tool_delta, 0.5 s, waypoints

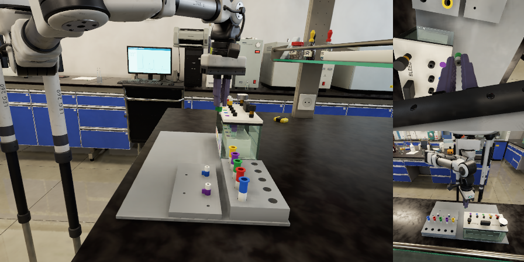R 70 117 654, -1 100 1, -93 -1 -37, 10. Base. Camera 302, 1 30 95, 100 -4 0

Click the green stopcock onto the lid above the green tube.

R424421487501500500490 B499500500
